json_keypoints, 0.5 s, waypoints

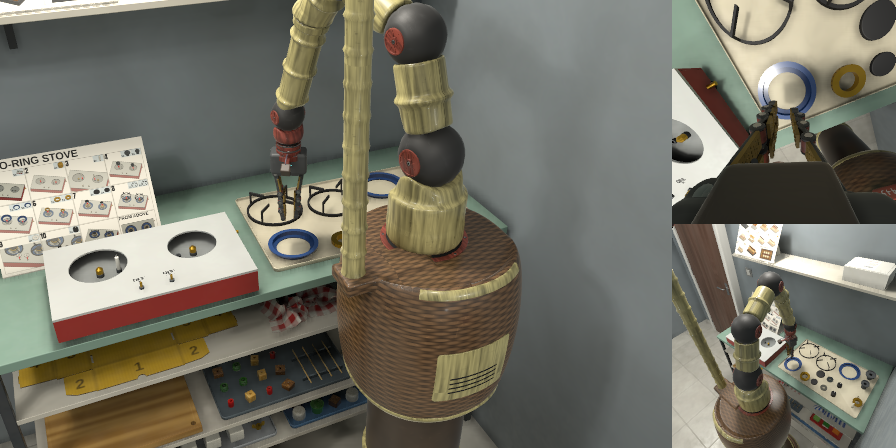R 489 136 132, 0 1 -100, -39 -92 -1, 20. Base. Camera -943 639 1079, 76 -34 -55, -40 -92 1
{"arm": {"points": [489.3, 133.9, 252.3, 497.2, 154.1, 132.6, 481.5, 117.3, 132.1]}, "base": [0.0, 0.0, 0.000]}

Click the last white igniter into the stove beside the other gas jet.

{"arm": {"points": [478.0, -62.5, 245.9, 485.9, -43.5, 126.0, 470.2, -80.2, 125.9]}, "base": [-0.1, -0.2, 0.000]}
